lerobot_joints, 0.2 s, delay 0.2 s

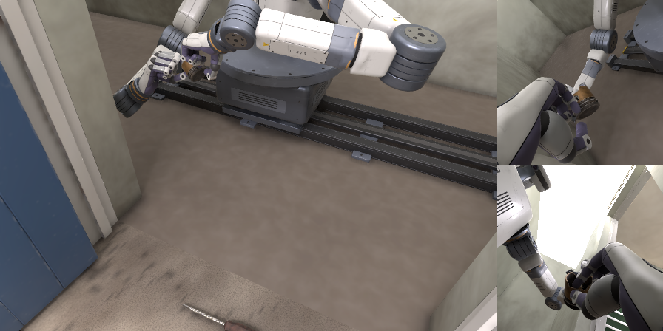R joints 39 -2 -49 57 156 -97 -90, 396 117 332, -72 70 4, 1 -4 100, 0, tips 14 34 122, 18 49 121, 6 45 63, -10 43 56, -22 41 51. L joints 47 77 -45 128 118 -55 -50, 391 182 345, 12 -26 -96, -4 96 -27, 6, tips 17 -32 106, 17 -65 109, 6 -43 74, -10 -40 66, -21 -39 60. Torso joints 14. Base. Camera 744 891 746, -42 -61 -67, -82 57 1
{"right_j1.pos": 39.1, "right_j2.pos": -1.5, "right_j3.pos": -48.6, "right_j4.pos": 56.7, "right_j5.pos": 156.4, "right_j6.pos": -97.5, "right_j7.pos": -90.1, "right_grip.pos": 0, "right_thumb_x.pos": 13.9, "right_thumb_y.pos": 33.6, "right_thumb_z.pos": 122.0, "right_index_x.pos": 18.0, "right_index_y.pos": 49.2, "right_index_z.pos": 121.1, "right_middle_x.pos": 6.4, "right_middle_y.pos": 45.2, "right_middle_z.pos": 62.5, "right_ring_x.pos": -10.0, "right_ring_y.pos": 43.3, "right_ring_z.pos": 55.6, "right_little_x.pos": -21.7, "right_little_y.pos": 41.4, "right_little_z.pos": 50.8, "left_j1.pos": 47.4, "left_j2.pos": 76.9, "left_j3.pos": -45.0, "left_j4.pos": 127.8, "left_j5.pos": 118.0, "left_j6.pos": -55.1, "left_j7.pos": -50.4, "left_grip.pos": 7, "left_thumb_x.pos": 17.3, "left_thumb_y.pos": -32.5, "left_thumb_z.pos": 106.2, "left_index_x.pos": 17.3, "left_index_y.pos": -64.6, "left_index_z.pos": 109.3, "left_middle_x.pos": 6.5, "left_middle_y.pos": -43.2, "left_middle_z.pos": 74.1, "left_ring_x.pos": -9.6, "left_ring_y.pos": -39.9, "left_ring_z.pos": 65.9, "left_little_x.pos": -21.0, "left_little_y.pos": -38.9, "left_little_z.pos": 59.8, "t1.pos": 13.8, "forward.pos": 0.0, "left.pos": 0.0, "turn_left.pos": 0.0}

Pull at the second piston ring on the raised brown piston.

{"right_j1.pos": 39.1, "right_j2.pos": -1.5, "right_j3.pos": -48.7, "right_j4.pos": 56.7, "right_j5.pos": 156.3, "right_j6.pos": -97.4, "right_j7.pos": -90.0, "right_grip.pos": 0, "right_thumb_x.pos": 20.9, "right_thumb_y.pos": 65.5, "right_thumb_z.pos": 106.0, "right_index_x.pos": 22.8, "right_index_y.pos": 24.2, "right_index_z.pos": 103.1, "right_middle_x.pos": 6.4, "right_middle_y.pos": 44.4, "right_middle_z.pos": 63.2, "right_ring_x.pos": -10.1, "right_ring_y.pos": 43.6, "right_ring_z.pos": 55.4, "right_little_x.pos": -21.3, "right_little_y.pos": 41.3, "right_little_z.pos": 50.8, "left_j1.pos": 47.0, "left_j2.pos": 77.7, "left_j3.pos": -44.8, "left_j4.pos": 127.8, "left_j5.pos": 118.8, "left_j6.pos": -54.9, "left_j7.pos": -51.2, "left_grip.pos": 6, "left_thumb_x.pos": 17.3, "left_thumb_y.pos": -32.6, "left_thumb_z.pos": 106.2, "left_index_x.pos": 17.3, "left_index_y.pos": -63.3, "left_index_z.pos": 109.1, "left_middle_x.pos": 5.7, "left_middle_y.pos": -43.1, "left_middle_z.pos": 74.4, "left_ring_x.pos": -9.7, "left_ring_y.pos": -39.8, "left_ring_z.pos": 65.8, "left_little_x.pos": -20.8, "left_little_y.pos": -38.9, "left_little_z.pos": 59.8, "t1.pos": 13.8, "forward.pos": 0.0, "left.pos": 0.0, "turn_left.pos": 0.0}
